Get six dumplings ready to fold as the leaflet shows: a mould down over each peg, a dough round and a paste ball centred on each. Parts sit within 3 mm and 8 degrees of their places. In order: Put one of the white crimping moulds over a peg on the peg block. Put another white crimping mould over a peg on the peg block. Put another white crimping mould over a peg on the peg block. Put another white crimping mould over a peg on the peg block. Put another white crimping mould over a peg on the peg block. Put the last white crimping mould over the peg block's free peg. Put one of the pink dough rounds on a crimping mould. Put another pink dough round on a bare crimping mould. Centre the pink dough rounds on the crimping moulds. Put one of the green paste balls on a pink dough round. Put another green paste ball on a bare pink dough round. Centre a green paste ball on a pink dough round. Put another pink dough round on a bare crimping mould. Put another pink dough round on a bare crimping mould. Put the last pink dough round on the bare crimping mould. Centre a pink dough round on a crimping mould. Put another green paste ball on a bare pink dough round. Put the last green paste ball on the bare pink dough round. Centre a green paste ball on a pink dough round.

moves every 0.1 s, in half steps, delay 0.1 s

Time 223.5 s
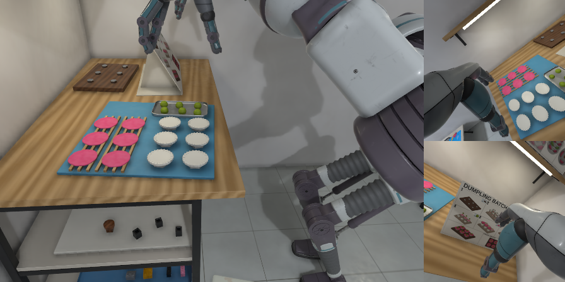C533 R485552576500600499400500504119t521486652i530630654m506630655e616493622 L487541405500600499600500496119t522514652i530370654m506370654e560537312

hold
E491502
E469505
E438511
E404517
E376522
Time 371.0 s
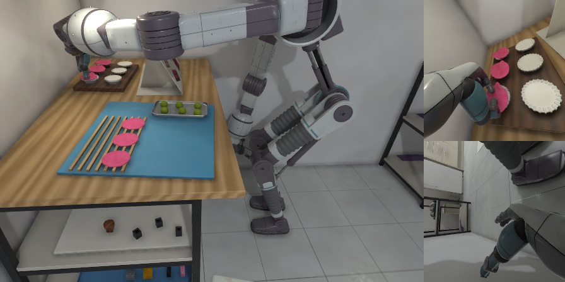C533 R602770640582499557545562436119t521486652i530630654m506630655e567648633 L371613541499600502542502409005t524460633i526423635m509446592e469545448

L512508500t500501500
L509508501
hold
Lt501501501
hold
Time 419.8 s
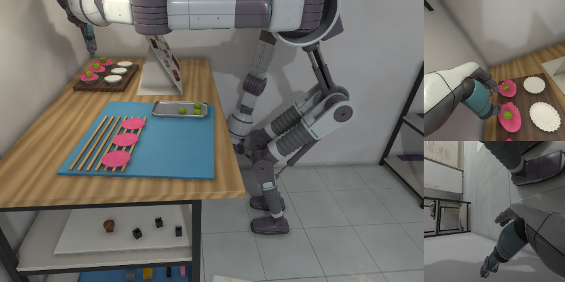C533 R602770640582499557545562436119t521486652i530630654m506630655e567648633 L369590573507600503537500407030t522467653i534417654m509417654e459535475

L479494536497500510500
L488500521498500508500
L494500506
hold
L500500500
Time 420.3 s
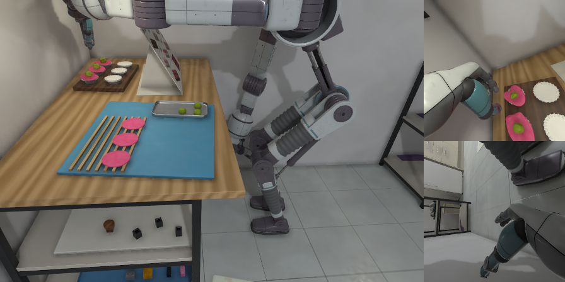C533 R602770640582499557545562436119t521486652i530630654m506630655e567648633 L364587581501600500537500407030t522467653i534417654m509417654e457533485

hold
hold
hold
L509512508e499496497
Re498500496 L521524519
L534538533
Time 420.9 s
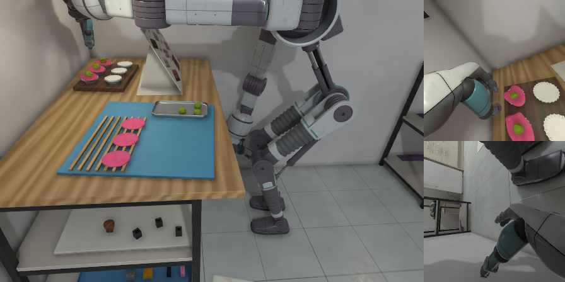C533 R602770640582499557545562436119t521486652i530630654m506630655e567648633 L364587581500600500537500407030t522467653i534417654m509417654e457532484

L539548536
L531560530
L520558518
L509548508
L503532502t500499500i500501500m500501500
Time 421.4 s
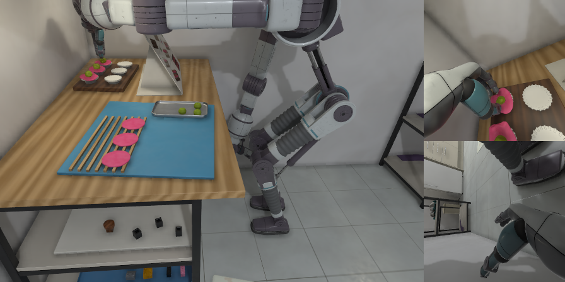C533 R602770640582500557545562436119t521486652i530630654m506630655e567648633 L372601589501600500537500407030t522467653i534417654m509417654e457538484

L500518500t500497500
L500512500499500502500
Lt500501500i500499500
Lt500501500i500500501
hold
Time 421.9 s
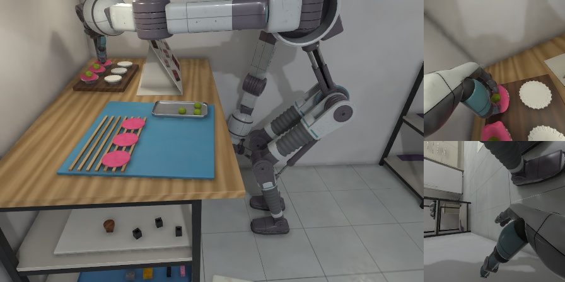C533 R602770640582499557545562436119t521486652i530630654m506630655e567648633 L373607590500600499537500407027t522465653i534417654m509417654e457541484

Lt500497500i500503500m500503500
Lt500496500i500506499m500504500
Li500506499m500504500
Lt500497500i500504500m500504500
Lt500501500i499500500m500499500
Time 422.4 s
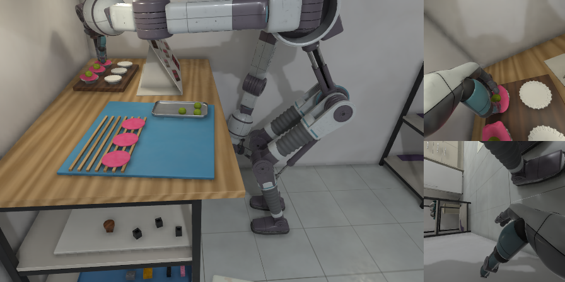C533 R602770640582499557545562436119t521486652i530630654m506630655e567648633 L373606590500600500537500407022t522463653i534421655m509421654e457541484

Lt500499500i500501500m500501500
L501498503t500498500
L501494503e499490502
L501494503i500502500
L501496503t500498500m500501500
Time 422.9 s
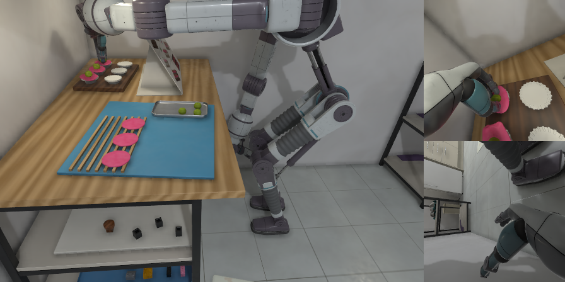C533 R602770640582499557545562436119t521486652i530630654m506630655e567648633 L373606590500600500537500407018t522461653i534423655m509423654e457540484

hold
Li500502500m500501500
Lt500498500m500502500
L499500502
L498502503i499502499
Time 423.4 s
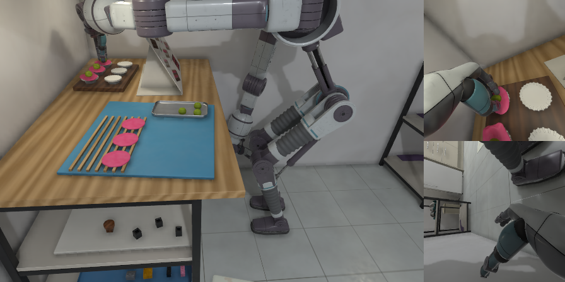C533 R602770640582499557545562436119t521486652i530630654m506630655e567648633 L373606590500600500537500407015t522460653i534425655m509424654e457539484

L500506504
L501506503
L500506500t500500499
Lt500503500i500496500m500496500
L500502500t500507500i500492500m500492500
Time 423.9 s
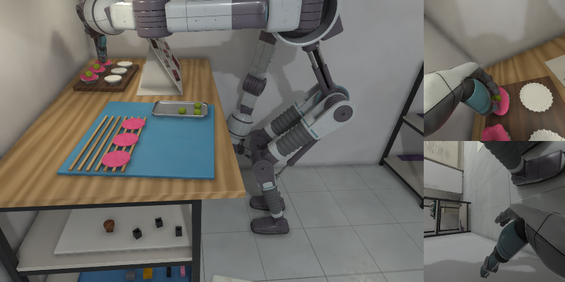C533 R602770640582499557545562436119t521486652i530630654m506630655e567648633 L373607591500600499537500407013t522459653i533426654m509425654e457540485

Lt500508500i500491500m500491500
hold
hold
hold
hold
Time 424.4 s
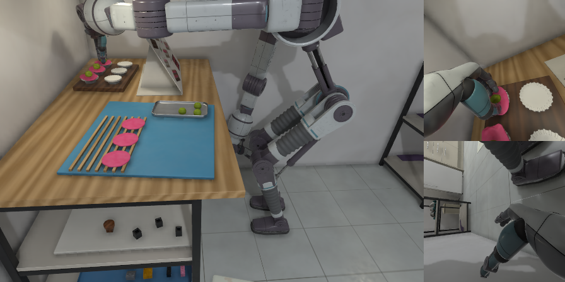C533 R602770640582499557545562436119t521486652i530630654m506630655e567648633 L373607591500600500537500407031t521468653i533416654m509416654e457540485

L500494500
L500486500
L498470499
L498452496
L490434490e500464496
L477426475e499460497
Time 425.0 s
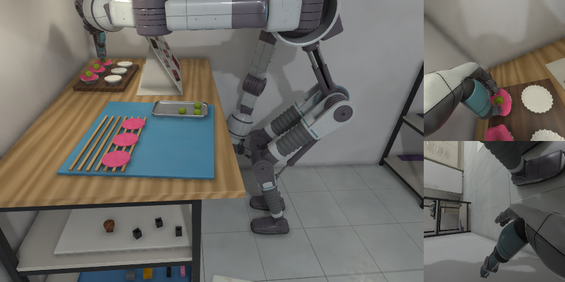C533 R602770640582499557545562436119t521486652i530630654m506630655e567648633 L373601591500600500537500407032t521468653i533416654m509416654e457538484

L469436466e501472498
L465462464e502488501
L469482470501500498500e502496504
Re503500506 L480496479
L490500490
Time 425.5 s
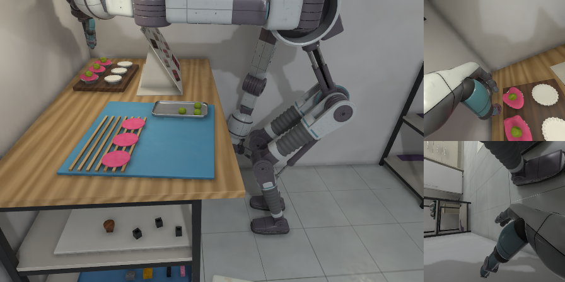C533 R602770640583499557545562436119t521486652i530630654m506630655e567648632 L365587583500600500537500407032t521468653i533416654m509416654e457532484

hold
hold
hold
hold
Lt500501501i500498501m500501500
Lt500511502i499487503m499509495
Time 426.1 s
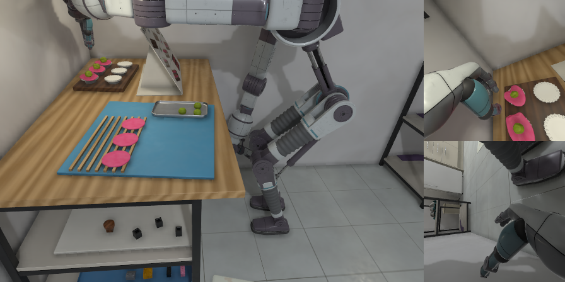C533 R602770640582499557545562436119t521486652i530630654m506630655e567648633 L364587581500600500537500407032t521468653i533416654m509416654e457532485

Lt500523503i496473503m498526473
Lt500536500i490463499m499527454
Lt500534497i493473497m499516451
Lt500522496i496483496m501504469
Li496493497m501502490
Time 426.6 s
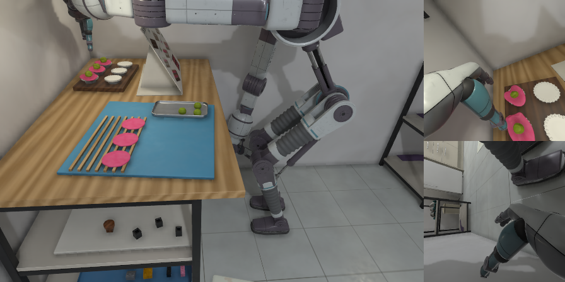C533 R602770640582499557545562436119t521486652i530630654m506630655e567648633 L364587581500600500537500407077t521508654i525376655m507446601e457532485

Lm501500495
hold
L505500491500502500500t500497501i499503501
L513502477500504500500t500493501i499506500
L525506457500508500500t500490501i500508500
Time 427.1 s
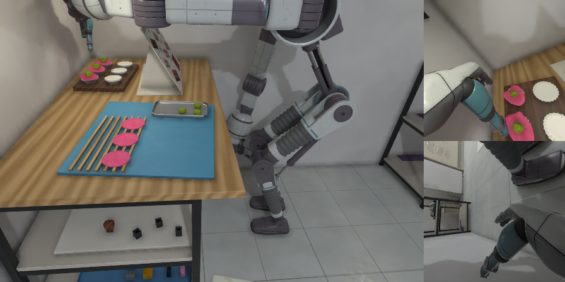C533 R602770640582500557545562436119t521486652i530630654m506630655e567648633 L365587580500600500537500407080t521512652i521377655m509445593e457532484

L536510438500510500500t500489500i500509499e514506423
L545512422500512500500t500490500e522506406
L550512413500514500500t500490500i500506499e527508400
L553514408501514498500t500490500i500507500e532512401
L553514408501514498500t500490498i500510496e533514406
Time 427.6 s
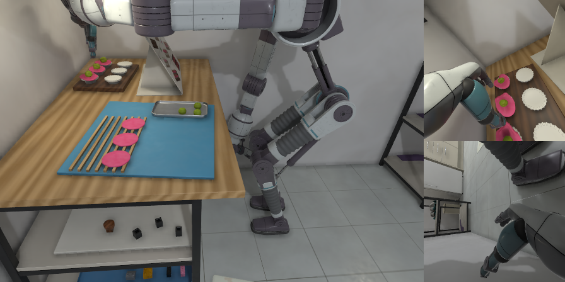C533 R602770640582499557545562436119t521486652i530630654m506630655e567648632 L376590562499600500527500404056t521495653i521390654m509445593e462534463

Re502500501 L553512408499514497500t501490492i501510490e538512409
L556514407499512497500t502489484i502509485e540512415
L556514407499512497500t502491482i503508485e547512414
L556516407499514497500t501493488i502509491e549514420
L554514406499514497500t501493495i502509496e551512423
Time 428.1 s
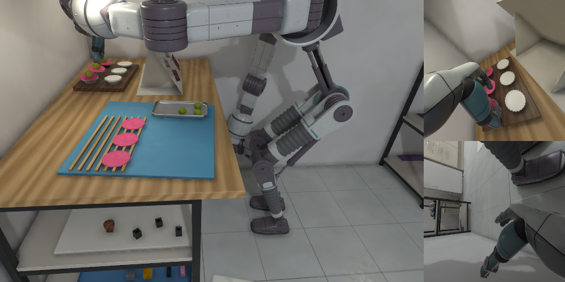C533 R602770640582499557545562436119t521486652i530630654m506630655e567648633 L391594538499600500516500401030t524477636i524408637m509445593e473537438

L554514406499514497500t500495499e550510429
L555516409499514497500t500493500i501505500e553508431
L556516407499514497500t500503501i500501500e557510433
L556514407499512497500t500502500i500502500m500500497e561506434
L554514406499510497500t500500499i500501500m500500501e561504438
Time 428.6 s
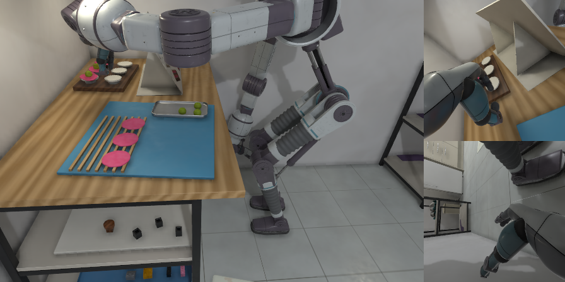C533 R602770640582499557545562436119t521486652i530630654m506630655e567648632 L405598513499600500503500400021t524472634i526416635m509445592e488540419

L554514406t500495499m500500501e565502438
L554514406t500495500e569502440
L556514407t501500500i500501500e572498442
L555514409501502498500t500501500i500502500m500500498
L555516409t500498500i500499500m500500501
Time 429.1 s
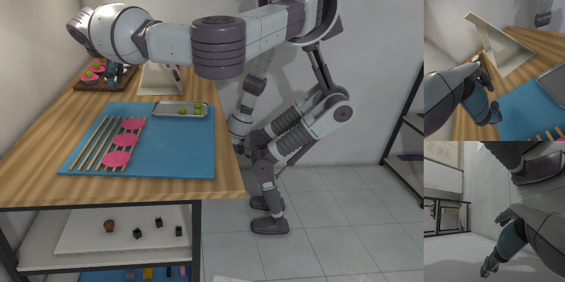C533 R602770640582499557545562436119t521486652i530630654m506630655e567648633 L419601491499600500500500400017t524468633i526417635m509445593e506540402

L553516408t500498500i500501500m500500499
L553516408t500499500i500499500m500500501
L555520409t500499500e575490462
L547524423498500499500
L532532445
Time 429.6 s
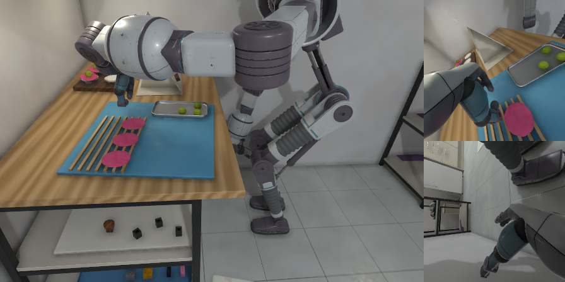C533 R602770640582499557545562436119t521486652i530630654m506630655e567648633 L434605467500600501499501400016t524467633i526417635m509446593e528540390

L518534469
L505526487
L501516498
L500510500
L500504500
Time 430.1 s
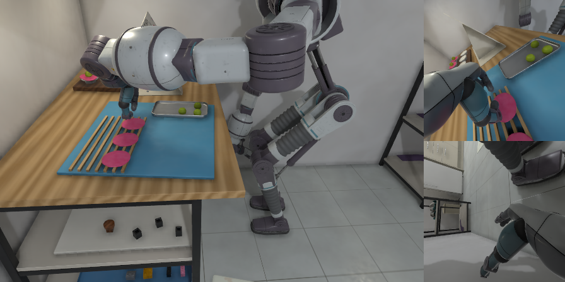C533 R602770640582499557545562436119t521486652i530630654m506630655e567648632 L439612459500600500500500400015t524467633i526417635m509445593e534540388

hold
hold
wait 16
Le497490501
Re501500503 Le496482500
Le498480499
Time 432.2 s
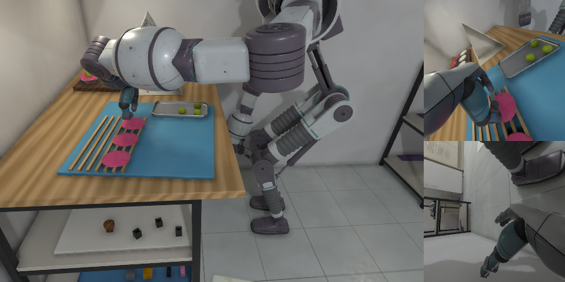C533 R602770640582499557545562436119t521486652i530630654m506630655e567648632 L439613459500600500500500400015t524467633i526417635m509445593e534540388

Le495484501
Le495480501
hold
Le495484501
Le495478501
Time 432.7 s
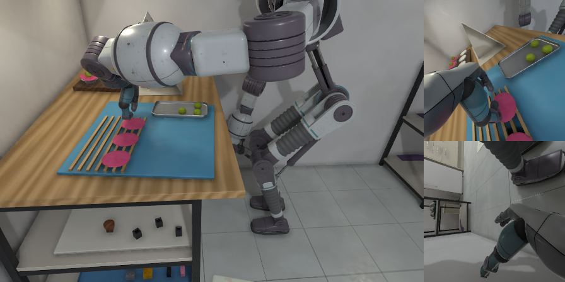C533 R602770640583499556545562436119t521486652i530630654m506630655e567648632 L439613459500600500500500400015t524467633i526417635m509445593e533535388

L499498502e495476501
Le497486501
hold
hold
hold
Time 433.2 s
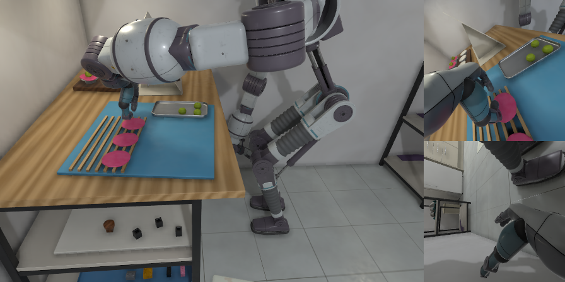C533 R602770640582500557545562436119t521486652i530630654m506630655e567648633 L438613459500600500500500400015t524467633i526417635m509445593e532531388

hold
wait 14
L501516498
L499532497
L499534497
L500524500
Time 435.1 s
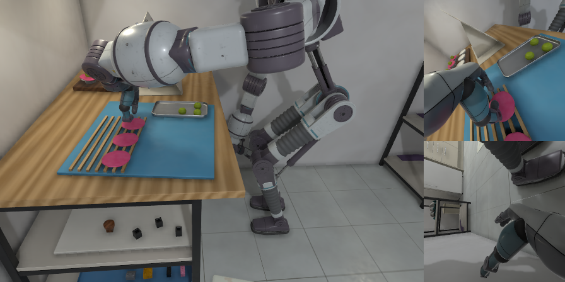C533 R602770640582500557544562436119t521486652i530630654m506630655e567648633 L439616459500600500500500400015t524467633i526417635m509445593e531532388

L501516503
L499510502t500499500i500501500
Lt500496500i501504500
hold
Li500504501
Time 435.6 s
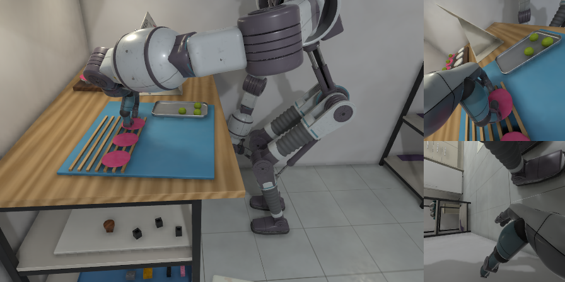C533 R602770640582500557544562436119t521486652i530630654m506630655e567648633 L439620459500600500500500400013t525466633i526418635m509445593e531533389

Li500504501
Lt499498501i500504501
Lt499497500i500505500
Li500505500
Lt500497500i501505500
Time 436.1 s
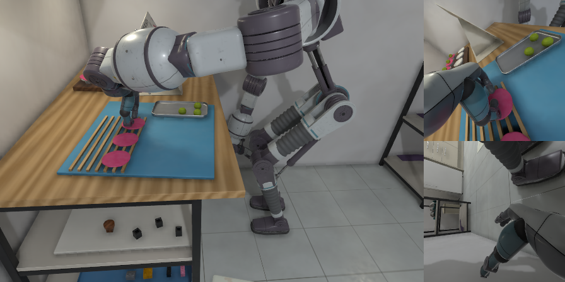C533 R602770640582500557544562436119t521486652i530630654m506630655e567648633 L438620459500600500500500400007t524462633i527425635m509445593e531533389

Lt500497501i501504501
Lt500496501i501504501
Li500505500
Lt500496500i500505499
Lt500496501i501505499
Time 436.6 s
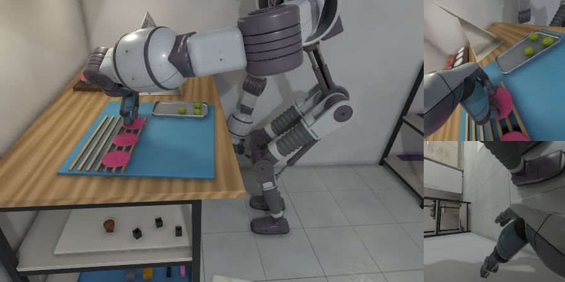C533 R602770640582500557544562436119t521486652i530630654m506630655e567648633 L438620459500600500500500400000t524458633i528432636m509445593e531533389

Lt500496501i501505499
Lt500496500
Lt500499500i500502499
Lt500496499i500504498m500500497
Li501505497m500501496
L500502500t500495498m500500496
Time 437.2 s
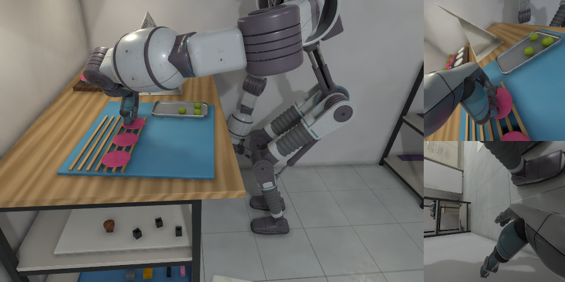C533 R602770640582500557544562436119t521486652i530630654m506630655e567648633 L438620459500600500500500400000t524456633i528436636m509445591e531533389

L500496500m500500496
L501488498m500500496
L500476496m500500496
L501462482m500500496
L499450474m500500496
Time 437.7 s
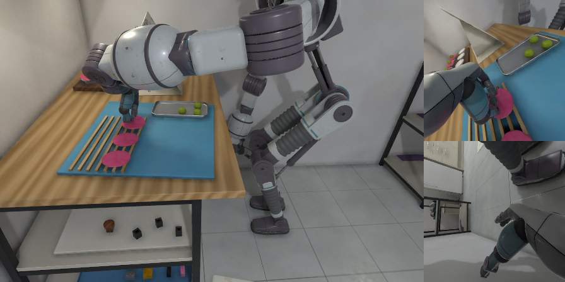C533 R602770640582499557545562436119t521486652i530630654m506630655e567648633 L438616458500600500500500400000t524456633i528436636m509446585e531532388

L494430490500502500500m500500496e506478497
L486416524501506498500
L465424581501510498500m500499498
L442448633500510500500m500499498e395474550
L426468669500512500500e367470575
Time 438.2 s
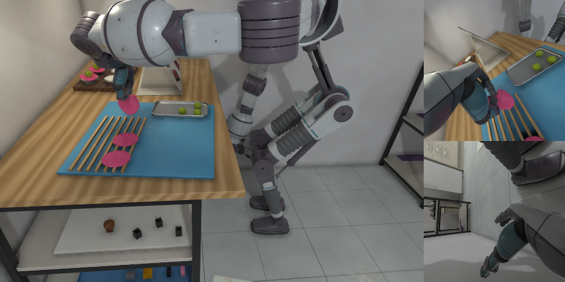C533 R602770640583500557544562436119t521486652i530630654m506630655e567648632 L433598466500600501495501400000t524456633i528436636m509445580e529528390

L419476684500512500500e356474595
L419482689501510498500e357482609
L421486685502510501500e366486621
L421488681502510501500e380492629
L423492677503510502500e388498639
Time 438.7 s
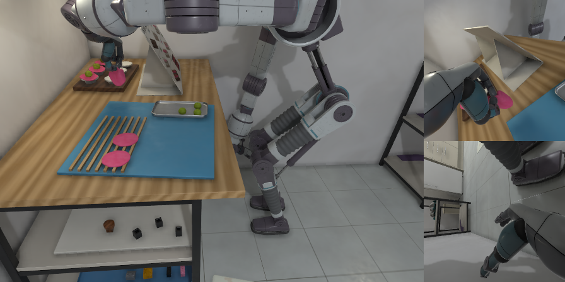C533 R602770640583500556544562436119t521486652i530630654m506630655e567648633 L412592514501600501484501401000t524456633i528436636m509445578e491521415

L425498674503510502500e398506649
L429502667501510503500e411512654
L434500651501508503500e428514650
L447508624502508504500e451514626
L468512604e465514600
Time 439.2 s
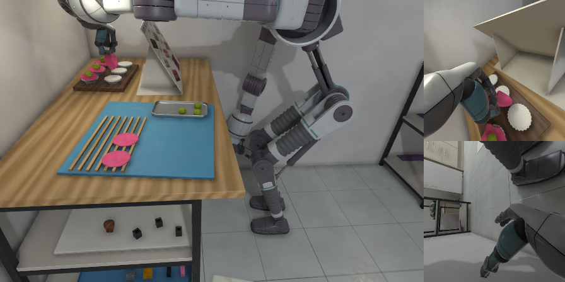C533 R602770640583500556544562435119t521486652i530630654m506630655e567648633 L393592557502600501475502403000t524456633i528436636m509445578e465523455

L497522593e477514572
L516532588501500503500e484516556
L522534582e490512545
L521528576e491510543
L520520569e492508542
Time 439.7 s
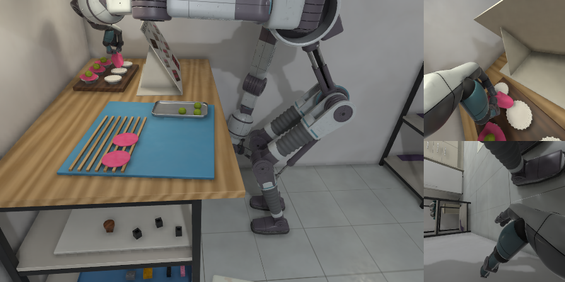C533 R602770640582500557544562436119t521486652i530630654m506630655e567648633 L394598581501600502474502404000t524456633i528436636m509445578e459527476

L519520564e493510540
L516528560e495512541
Re500500500 L515540550
L510546536
L507548520
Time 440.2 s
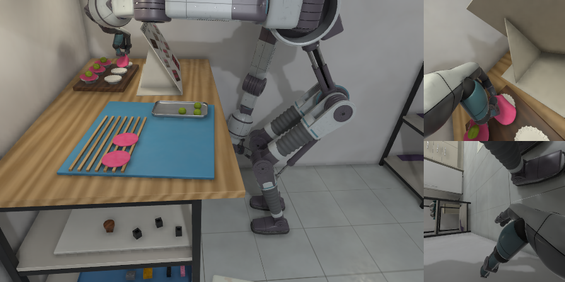C533 R602770640583500556544562436119t521486652i530630654m506630655e567648632 L397605596501600502474502404000t524456633i528436636m509445578e457530487

L503532511
L501516503
L500508500
hold
hold
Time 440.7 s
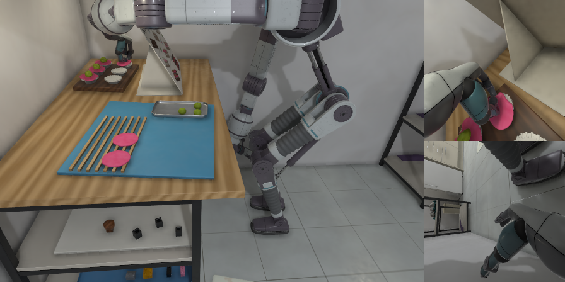C533 R602770640582499557545562436119t521486652i530630654m506630655e567648633 L398612599500600502474502404000t524456633i528436636m509445578e457535490

hold
Lt500496499i500503498m500500501
Lt500499500i499497499m500501506
Lt500503500i499490500m500499509
Lt500505500i499488500m500501512
hold
Li499496500m500501505
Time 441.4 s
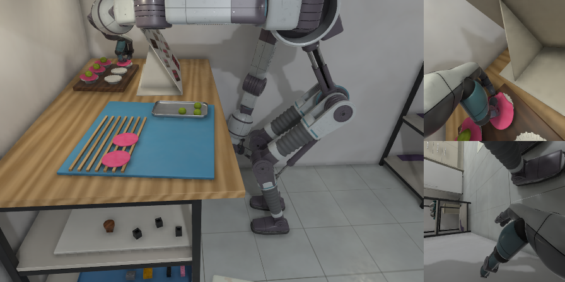C533 R602770640582499557545562436119t521486652i530630654m506630655e567648633 L398613599500600502474502404001t524458633i527427635m509445588e457535490

Lt500502501
Lt500501501
L501498503
L503494511
L504490516
L505486519
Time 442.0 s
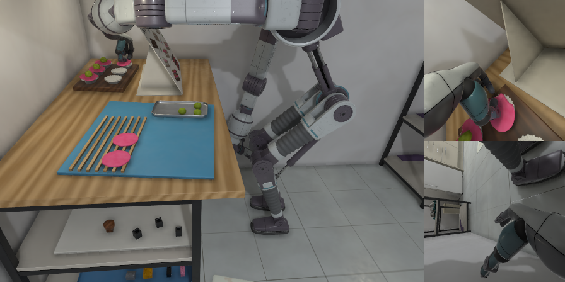C533 R602770640582499557545562436119t521486652i530630654m506630655e567648633 L399612600500600502474502404006t524461634i526423635m509446593e456535490

L504482514t500502500i500497500e499482509
L502478504t500506500i499494500
L503476483i499494500
L503478455500498500500
L503486426500496500500e507486428
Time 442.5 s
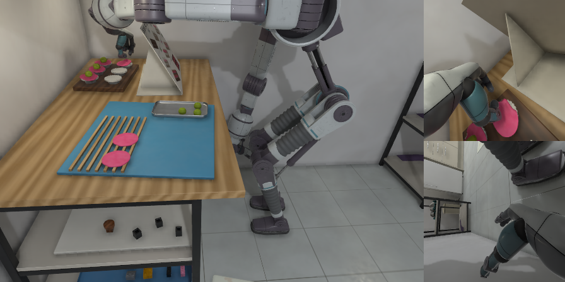C533 R602770640582499557545562436119t521486652i530630654m506630655e567648633 L400607600500600502474502404014t524466634i526417635m509446593e456531490

Re498500496 L503492403501496498500e512484410
L504496389501496498500e520486401
Re499498495 L503498386498496499500e524492403
L506502386498494499500e528494403
Re505502507 L505502387e531498407
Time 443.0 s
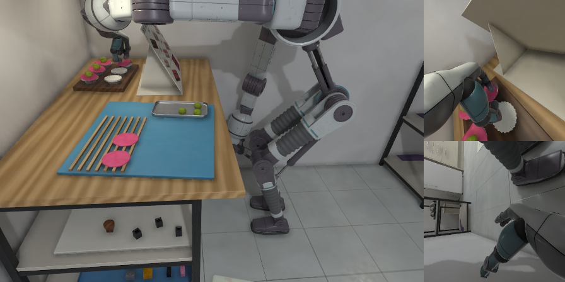C533 R602770640582499557545562436119t521486652i530630654m506630655e567648632 L401605576500600502477502403015t524466634i525417635m509446593e461527467

L505498387498496499500e536496410
Re504500509 L508502387499496497500e537498415
L508500387499494497500e542496416
L510502386498494499500e541500420
Re502500501 L514502388498496499500e547498423
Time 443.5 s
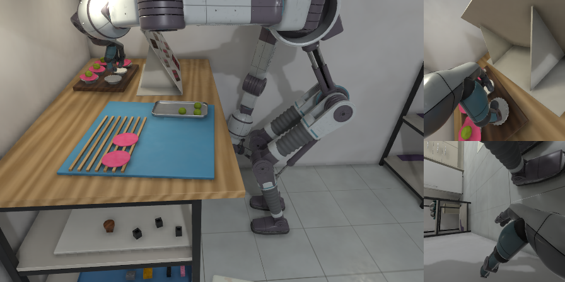C533 R602770640582499557545562436119t521486652i530630654m506630655e567648632 L403605546500600502482502402015t524467634i525417635m509446593e471527442

L517502390498496499500e551500423
Re498498496 L519504391498496499500e552500426
L523506388498496499500e554500430
L524506389499494497500e559504430
L526504390e561504434
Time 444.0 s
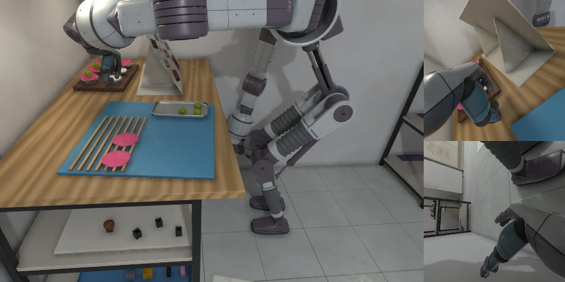C533 R602770640582499557545562436119t521486652i530630654m506630655e567648632 L409606513500600501487501401015t524467634i525417635m509446593e485527422

L530506392498496499500e565504436
L532506392498496499500e564502440
L534508393498494499500e568504442
L538506395500494500500e571506444
L540508394498496499500e571506449
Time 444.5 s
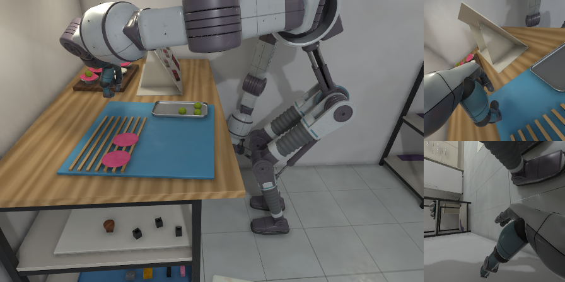C533 R602770640582499557545562436119t521486652i530630654m506630655e567648633 L418608484500600501492501400015t524467634i525417635m509446593e503528405

L542508395498496499500e571506453
L541510397498496499500e571506458
L541510397498494499500e571506460
L542510395e571508465
L544508396499496497500e569508468
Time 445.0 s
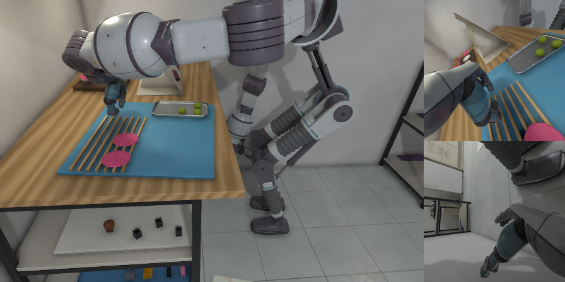C533 R602770640582499557545562436119t521486652i530630654m506630655e567648633 L429610457499600500497500400015t524467634i525417635m509446593e523530392

L538508406498496499500e561506475
L530510423498496499500e548506481
L522508446e532504488
L513506469
L506506485
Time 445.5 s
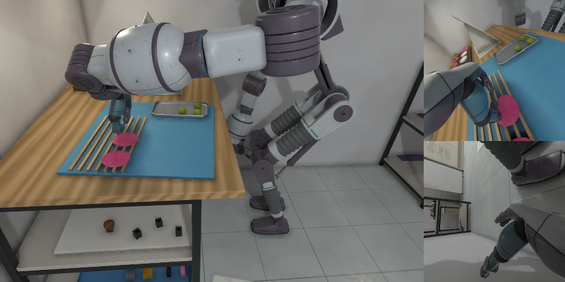C533 R602770640582499557545562436119t521486652i530630654m506630655e567648632 L438612436500600500499500400015t524467634i525417635m509446593e538532386

L501506494
hold
L500502500
hold
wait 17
L498516499
